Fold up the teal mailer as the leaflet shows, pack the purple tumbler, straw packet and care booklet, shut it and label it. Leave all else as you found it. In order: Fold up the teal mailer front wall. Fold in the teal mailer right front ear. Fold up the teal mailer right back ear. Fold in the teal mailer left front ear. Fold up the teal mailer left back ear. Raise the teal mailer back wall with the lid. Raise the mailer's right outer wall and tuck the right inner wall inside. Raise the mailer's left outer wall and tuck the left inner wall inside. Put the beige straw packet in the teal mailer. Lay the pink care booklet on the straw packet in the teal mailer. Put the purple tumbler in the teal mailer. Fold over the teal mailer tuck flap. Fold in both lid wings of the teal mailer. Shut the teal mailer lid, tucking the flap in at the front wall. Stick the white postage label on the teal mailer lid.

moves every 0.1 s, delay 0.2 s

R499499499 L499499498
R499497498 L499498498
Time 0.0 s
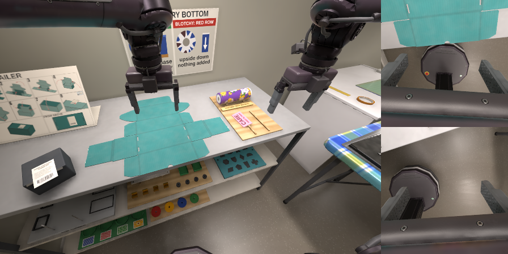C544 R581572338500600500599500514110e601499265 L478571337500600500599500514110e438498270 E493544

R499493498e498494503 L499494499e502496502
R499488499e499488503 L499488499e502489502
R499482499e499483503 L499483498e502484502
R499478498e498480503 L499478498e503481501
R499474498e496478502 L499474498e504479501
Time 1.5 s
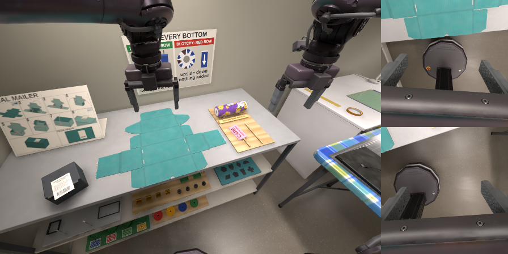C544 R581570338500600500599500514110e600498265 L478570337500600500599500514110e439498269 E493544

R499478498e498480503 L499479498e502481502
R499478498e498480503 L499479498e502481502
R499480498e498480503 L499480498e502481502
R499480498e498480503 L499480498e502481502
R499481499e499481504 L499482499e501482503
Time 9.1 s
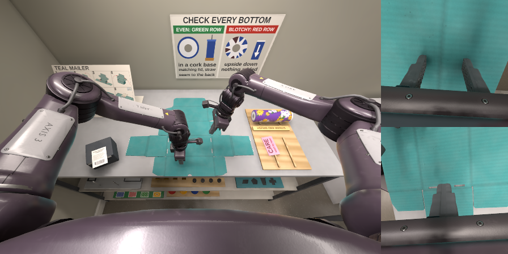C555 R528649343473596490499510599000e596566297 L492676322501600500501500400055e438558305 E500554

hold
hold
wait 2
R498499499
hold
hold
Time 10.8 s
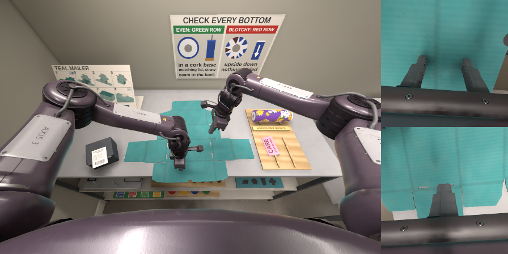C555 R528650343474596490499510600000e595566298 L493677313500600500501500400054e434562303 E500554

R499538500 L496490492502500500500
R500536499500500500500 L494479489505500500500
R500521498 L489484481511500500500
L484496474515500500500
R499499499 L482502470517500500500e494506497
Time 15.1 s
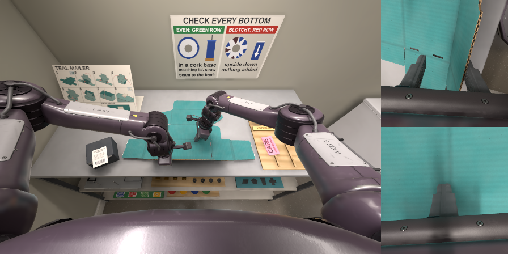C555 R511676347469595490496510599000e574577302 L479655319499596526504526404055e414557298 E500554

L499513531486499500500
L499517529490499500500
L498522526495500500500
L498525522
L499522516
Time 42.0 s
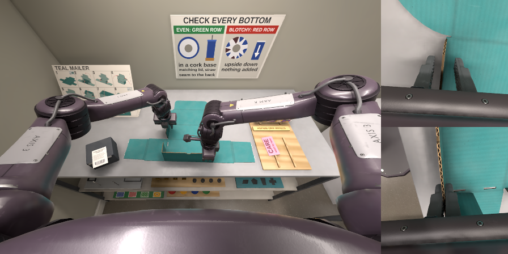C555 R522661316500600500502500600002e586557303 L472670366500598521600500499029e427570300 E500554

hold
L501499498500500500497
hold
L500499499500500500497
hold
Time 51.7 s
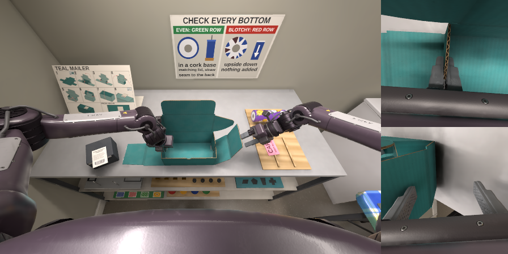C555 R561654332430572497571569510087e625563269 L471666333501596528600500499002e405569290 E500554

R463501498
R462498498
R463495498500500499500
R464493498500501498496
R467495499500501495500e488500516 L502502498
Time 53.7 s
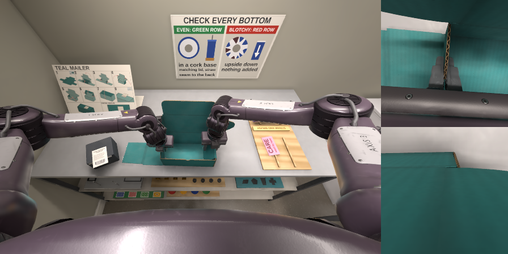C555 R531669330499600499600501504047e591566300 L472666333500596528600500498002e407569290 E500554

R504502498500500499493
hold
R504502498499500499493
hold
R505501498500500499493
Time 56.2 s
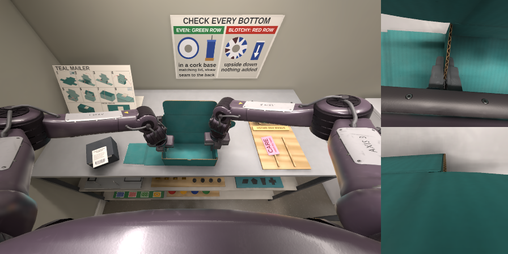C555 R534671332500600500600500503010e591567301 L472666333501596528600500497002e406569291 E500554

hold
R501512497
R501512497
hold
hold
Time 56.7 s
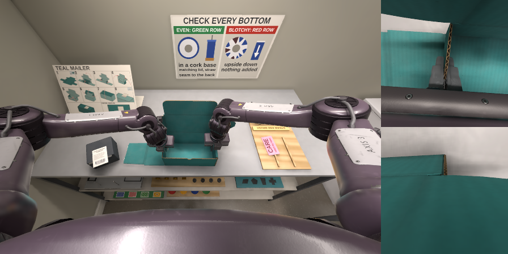C555 R534672332500600501600500503010e591568300 L472666333501596528600500497002e406569291 E500554

hold
hold
L500500500500500500500
R501512497
hold
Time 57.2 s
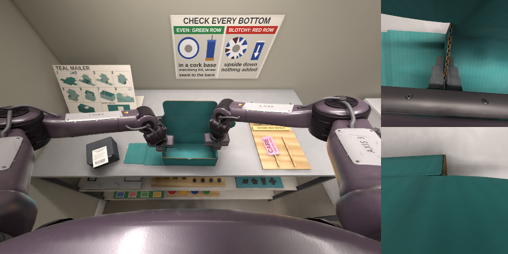C555 R534672332500600501600500503010e591568301 L472666333501596528600500497002e407569292 E500554

hold
R501512497499499501504 L500500500500500500518
hold
hold
R501512497499499500500
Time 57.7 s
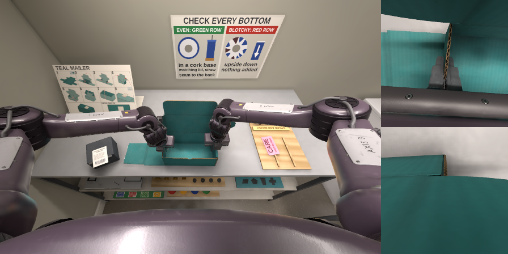C555 R534672332500600501600500503010e591568300 L472666333501596528600500497002e407569291 E500554

hold
hold
R501510497 L500492499500499500508
R501504497 L499473494
R501500497 L498457490
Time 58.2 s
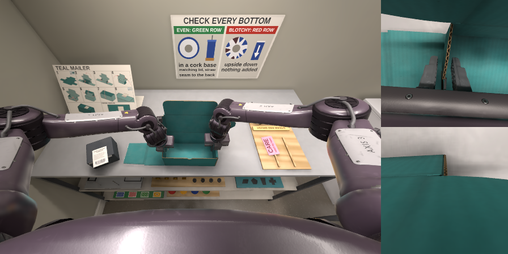C555 R534672332500600501600500503010e591568300 L472666333501596528600500497020e407569291 E500554

R500499497 L499450487e494477499
R503499497 L493456486497500498493
R509499497 L476472485490502492500
R514499498 L461486486485504486500
R515499499 L454491488484505484500
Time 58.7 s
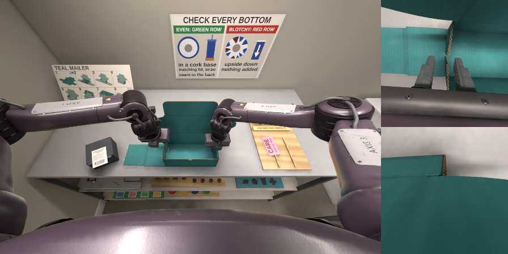C555 R535672330500600500600500504009e592568299 L469644326504597524600496497028e400560287 E500554

R514499499500500501500 L453496491486504485500
R509500499500500503500 L453504498491503488493
R504500500500500506500 L453511504496503491500
R502499500500500509500 L453515508499502493494
R502498499500500511500 L455518509500501494500e497500493
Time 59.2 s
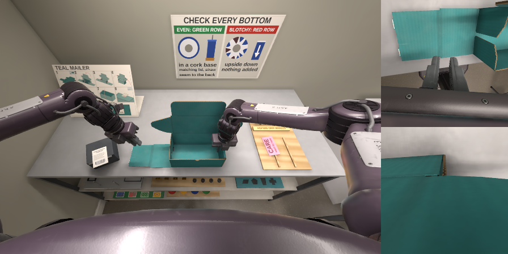C555 R542672330497600500600503504009e599567296 L444643323531595501595469494014e382557264 E500554

R502499499501500509500 L460521508501501495497
R502499499501500506500 L471525506501501496500
R501500499500500503500 L491528503500501498500
L506527501
L510522499
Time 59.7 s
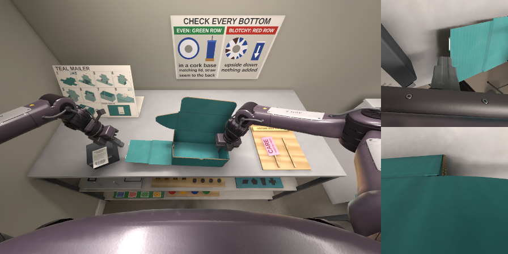C555 R543673330484599500599516505009e606568291 L423654327541591500591460491000e380559260 E500554

L508514499
L505506499
hold
hold
hold
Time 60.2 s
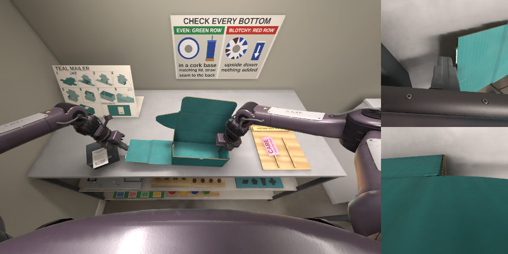C555 R543673330483599500598517504009e606568290 L426664327541591499591459491000e382563263 E500554

hold
hold
R502500498
hold
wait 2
R500499499500500499500 L511492492500498498506
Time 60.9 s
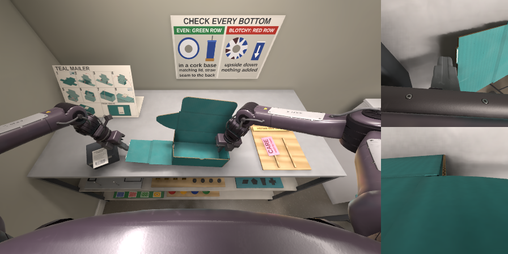C555 R543673330483599500598517504009e607568290 L426664327541591500591459491000e382563263 E500554

R500499499500500498500 L521485486500497496522
R499499499500500497500 L525479489500498494500
R496499499500501497500 L529476496500500491540
R496499500499501496500 L531480500500500487540
R498500500499501495500 L533486500500500484540
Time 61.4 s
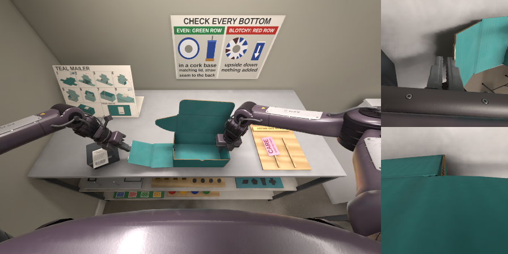C555 R544673330488599500599512505009e605568292 L432658324545589501589455494013e380562259 E500554

R498500500500501495500 L534497499500500484538e503506506
R498500499500501496500 L536507499500500486531
R499500499500501497500 L536509499500500490500
R499500499 L537508498500500494500
R500500499499501500500 L538506499
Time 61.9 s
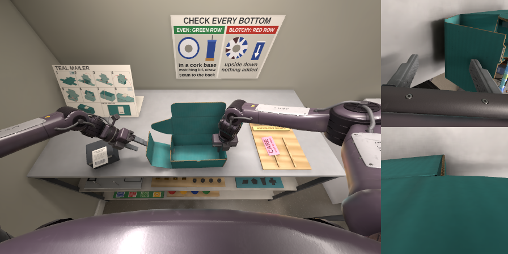C555 R543672330499600500600501505009e599568296 L450653325567574502574433494085e381564260 E500554

R501500499499501500504 L538503499
L538500499
L537499499e512507518
Re496498503 L537496500500500501500
L536494499500500502496
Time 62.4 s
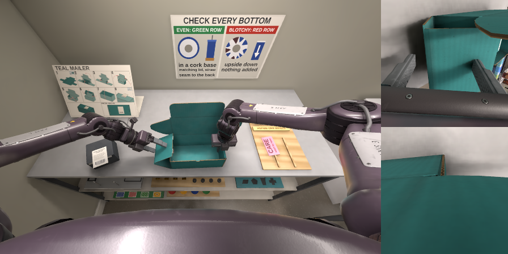C555 R542672330500600501600500505009e598568296 L470656325571570501570429495087e385570266 E500554

L530495500500499506500
L522499499499499510493
L514504499499499513500
L507508498499500516500
L502510499499500518500
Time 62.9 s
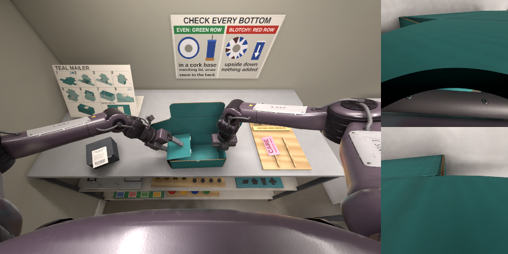C555 R542672330500600500600500505009e598567296 L487655325564576501576436496088e392572276 E500554

L501511499500499518500
L500511499500498518500
L499512499499499518493e529496524
L497513499499499518500
L497514500500498517493
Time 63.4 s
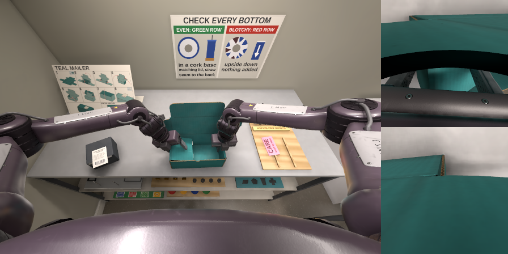C555 R542672330500600501600500505009e598567296 L489660325537593501593463498081e403571287 E500554

L495514499500498517500
L493515499500498517493
L488514499500499511500
L484512499500500505493
L487507499
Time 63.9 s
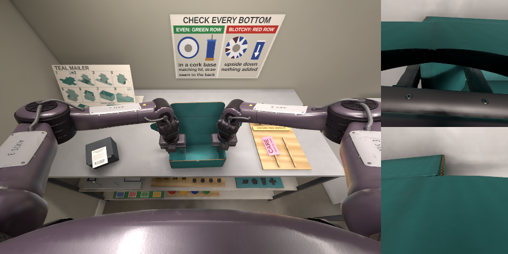C555 R542672330500600501600500504009e597567296 L486668325505600500600495502060e420571297 E500554

L495502499500500500493
hold
L500499499500500501493
hold
L499500499500500500493
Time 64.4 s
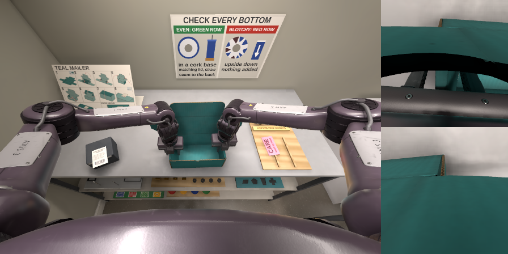C555 R542672330500600501600500504009e598567296 L482671325501600500600499502046e420572297 E500554

hold
L497500498500500500493
L497499498500500501500
L497500498500500501493
hold
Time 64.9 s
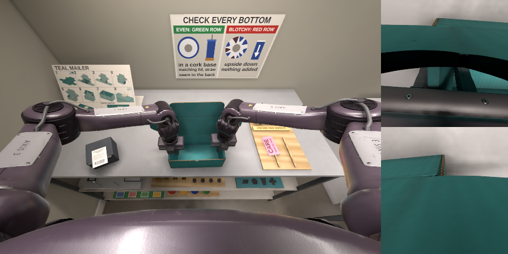C555 R541672330500600501600500504009e597567296 L483671325501600500600499502030e420572297 E500554

L498500499500500502493
L498500499
hold
L499500499500501502493
hold
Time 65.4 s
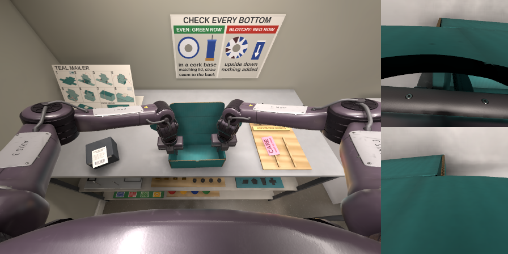C555 R542672330500600501600500504009e598567296 L482671325501600500600499503024e420572297 E500554

hold
L500501499501501501493
hold
hold
L501501499500501501493
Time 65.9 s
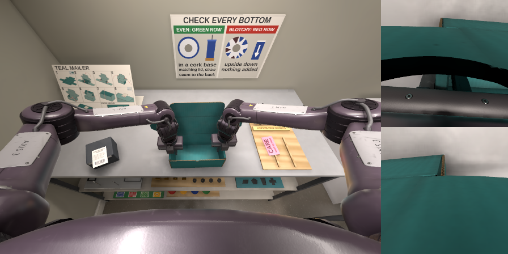C555 R542672330500600501600500504009e598567296 L482671325501600499600499503019e420572297 E500554

hold
L501501499500501501494
hold
L503501498501500500496
hold
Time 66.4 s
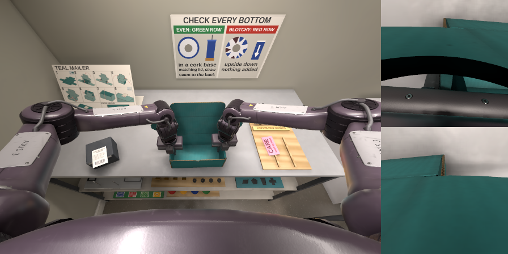C555 R542672331500600501600500504009e598567296 L481671325500600500600500503010e420572297 E500554

L502503498500501500500
L502506498
L501509498
L500512498
L499513498
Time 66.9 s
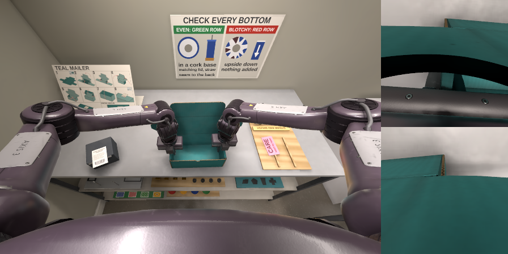C555 R542672331500600501600500504009e597567297 L481671325500600500600500503009e420572297 E500554

L499514498500501500508
hold
L499514498
L499514498
L499512498
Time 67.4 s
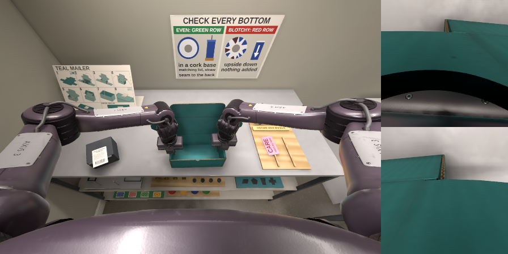C555 R542672331500600501600500504009e597567298 L481672326500600501600500504010e420573298 E500554

L499512498
hold
hold
hold
hold
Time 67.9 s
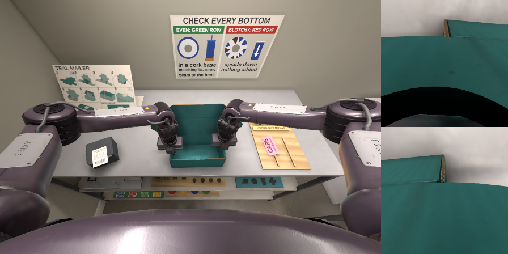C555 R542672331500600501600500504009e597567298 L481672326500600501600500503010e420573298 E500554

L499506498499501499504
R499500499499500500515 L499500498499501499514
L499499498499501500500
R499500499
hold
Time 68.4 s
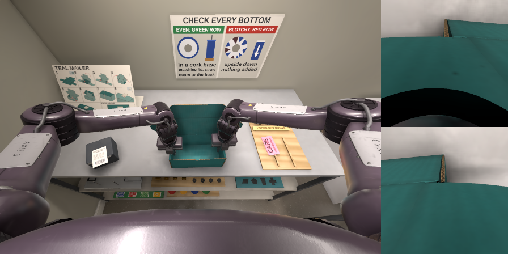C555 R542672331500600501600500504009e597567297 L481672326500600501600500503010e419573297 E500554

hold
hold
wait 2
R500483495 L500481496
R500465490 L500463493
R501457488500499500500 L499454492501501500500e492473503
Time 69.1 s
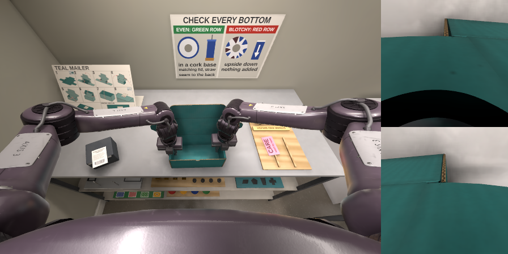C555 R542672330500600500600500504024e597567296 L481672325500600500600500502023e420573297 E500554

R502458487500497500520 L497456490500503500517e491466503
R504462489500491500500 L491460491500511499500e486462499
R507467490500483500500e508475496 L484468490500519498500e480467493
R508477492500478499500e506474496 L479478491499523498500
R508486494500476499500e504482497 L477487492499524498500
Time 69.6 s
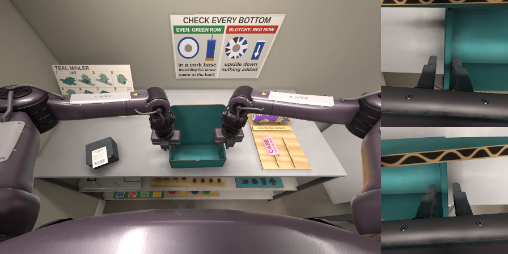C555 R543651325500600500599500511024e605557293 L479650321501600501600499494023e413558297 E500554

R509493495499476500500e504492496 L478492492500525497500
R510495496499476500500e506495495 L479494492500525497500
R510496495500476500500e505496495 L478495493500525497500
R510496496500475500500e506494495 L478496493500525498500
R509497496500475500500 L478495492500525498500
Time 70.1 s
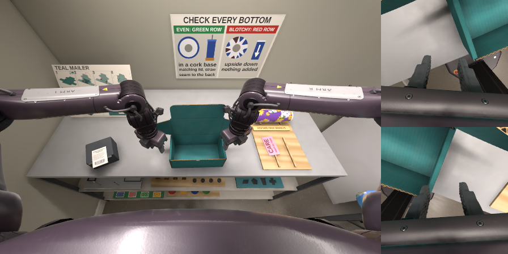C555 R548644322500600500587500549044e609548290 L469642317505600499589495454040e400550288 E500554

R509497496500476500500 L478495492500525497500
R510497496500476500500 L478496492500525497500
R509496496500476500500 L478495493500525498500
R511497496500476500500 L478495492500526498500
R513497497501475500500 L478495492500526498500
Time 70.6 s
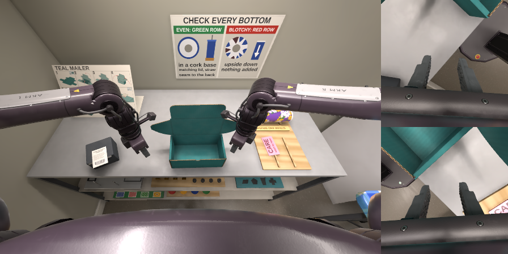C555 R553642320500600500555500583044e613546287 L456640313510599496557491419040e390548277 E500554

R518497498501475500500e508494490 L478495492500525498500
R526497498500477500500e511494486 L480496492500523497500
R541498501500484500500e519498476 L487497495500514498500
R554500504500492500500e522502470 L496498498500505500500
R560502506500499500500e519504471
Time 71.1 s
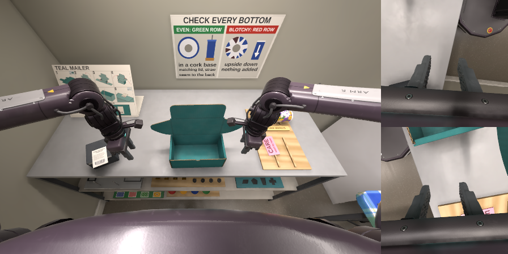C555 R563640319500600500507500600044e619543280 L443638309511599490508489401040e384547268 E500554

R560503506500502500500e514505475
R559503506500504499500e513507476
R558501507500504499500e509508482
R558501507500504499500e506504487
R558501507500504500500e504501491
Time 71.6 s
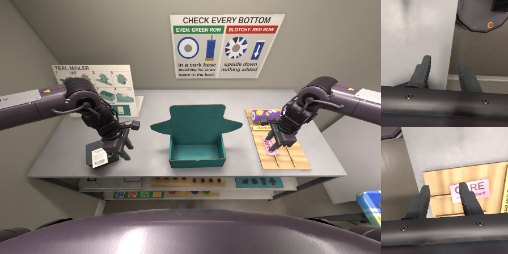C555 R594641323500600500504500600044e629546264 L442637309511599490504489401040e383547268 E500554

R558501510500506500500
R557500514501508499500
R555500517501510499500
R551499518500511499500 L499500499
R531499511
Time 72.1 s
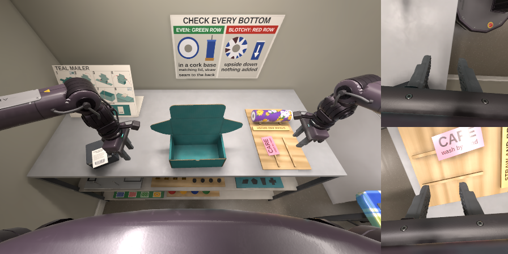C555 R626643329499600500514500599044e631548260 L442637309511599490504489401040e383547268 E500554

hold
R499498499
hold
hold
hold
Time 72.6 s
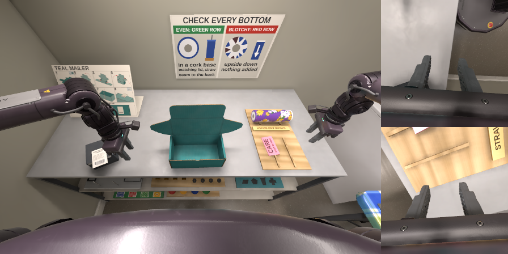C555 R641643334500600499524501597044e628548265 L442637308511599490504489401040e383547267 E500554

R498499500500501500500 L499500500
R497499500 L498501500
hold
hold
L499499498
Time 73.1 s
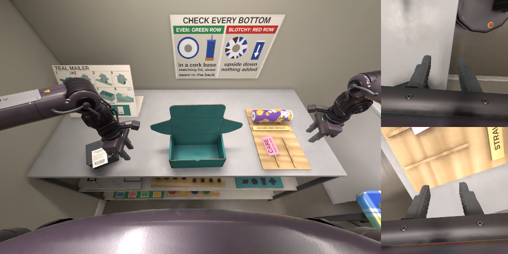C555 R640643335500600500525500597044e628548266 L442638309511599490504489401040e383547267 E500554

hold
B500500505
B500499518
B500498536
B500497550
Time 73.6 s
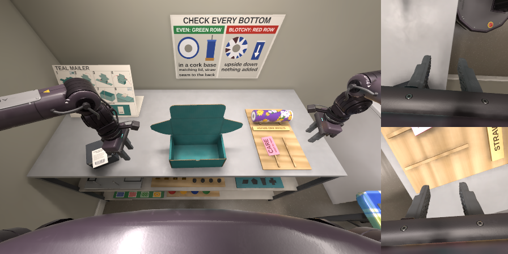C555 R640643335500600500525500597044e628548266 L442638309511599490504489401040e383547267 E500554

B501496558
B501496558
B500497550
B500498536
B500499518
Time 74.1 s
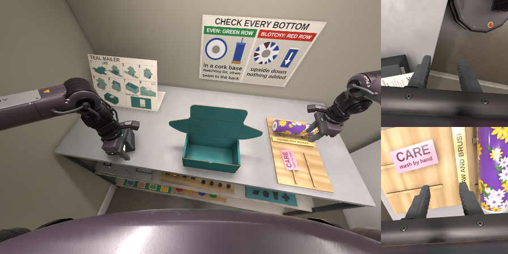C555 R640642335500600500525500597044e628548266 L442638309511599490504489401040e383547267 E500554

hold
hold
hold
hold
hold
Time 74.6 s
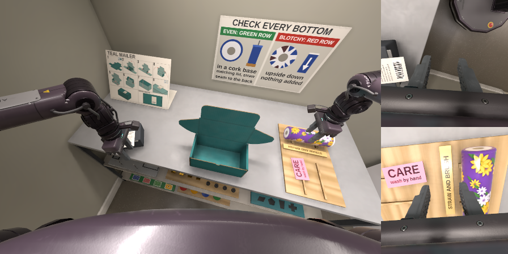C555 R640643335500600500525500597044e628548266 L442637309511599490504489401040e383547267 E500554

R502510498501500500497
R507522497
R509527496502500499500
R508527498
R508527497502500499500
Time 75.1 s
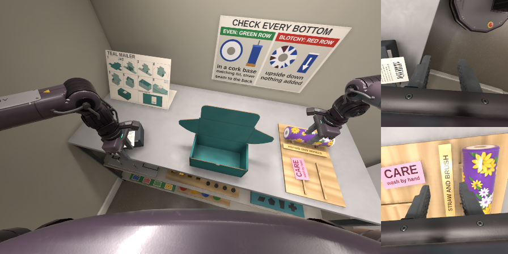C555 R641646334500600500525500597044e628550267 L442638309511599490504489401040e383547267 E500554

R508526498502500499500
R507525498502500500500
R506525498502500500497
R504523498
R502519499
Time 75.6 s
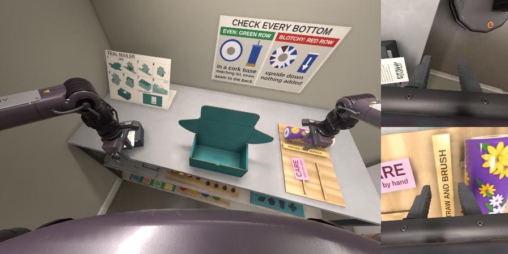C555 R647663334501600504525496597041e627556269 L442638309511599490504489401040e383547267 E500554

R500515500
R499512500
R499506499
hold
hold
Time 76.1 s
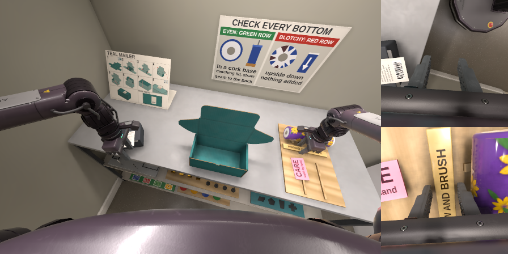C555 R648673334501600504525495597038e624562272 L442638309511599490504489401040e383547267 E500554

R499499498501500499497
hold
R499498499500500500500
R499498499
hold
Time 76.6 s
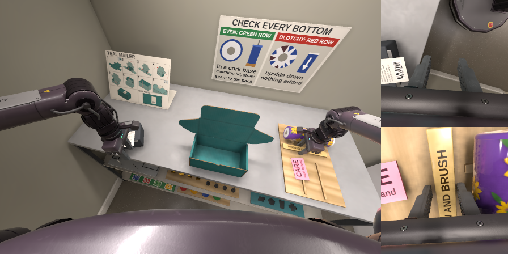C555 R648675334502600505525494597038e624562272 L442638309511599490504489401040e383547267 E500554

hold
hold
hold
R499499499500500500497
hold
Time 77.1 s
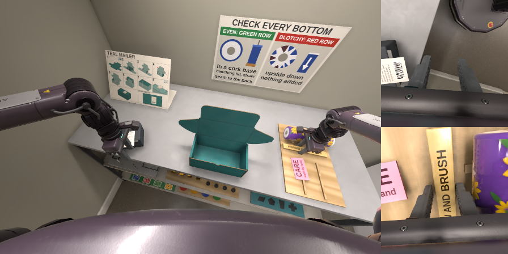C555 R648674334501600505525495597035e624562272 L442638309511599490504489401040e383547267 E500554

R499499499500500500497
hold
R499499498500500500497
hold
hold
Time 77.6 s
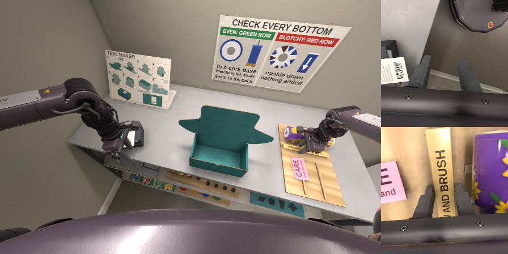C555 R648675334501600505525495597030e624562272 L442638309511599490504489401040e383547267 E500554

hold
R500499499
R500497499
R499486499
R498474498
R494463492e511479483
R489459484e514477474
